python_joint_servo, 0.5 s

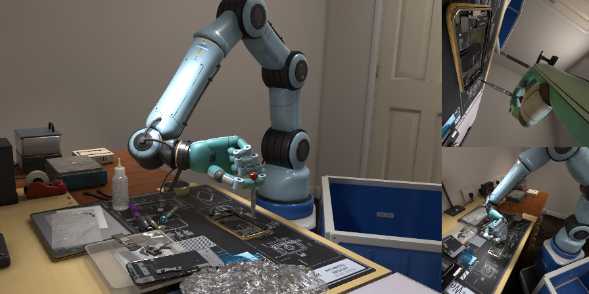R joints -59 6 40 94 -116 -104 -47, 274 509 115, -77 62 -16, -63 -77 6, 0, tips 22 45 127, 23 64 129, 8 53 75, -12 51 67, -26 49 61. Camera 180 1314 361, 21 -96 -21, -98 -21 2
arm.servo_j([-1.035, 0.106, 0.707, 1.637, -2.032, -1.814, -0.819])
arm.gripper.move(0.000)
arm.move_thumb(0.022, 0.045, 0.127)
arm.move_index(0.023, 0.064, 0.129)
arm.move_middle(0.008, 0.053, 0.075)
arm.move_ring(-0.012, 0.051, 0.067)
arm.move_little(-0.026, 0.049, 0.061)

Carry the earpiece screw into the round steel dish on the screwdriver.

arm.servo_j([-0.961, -0.077, 0.755, 1.850, -1.759, -1.594, -0.830])
arm.move_thumb(0.025, 0.058, 0.121)
arm.move_index(0.025, 0.049, 0.120)
arm.move_ring(-0.012, 0.052, 0.066)
arm.move_little(-0.025, 0.049, 0.061)
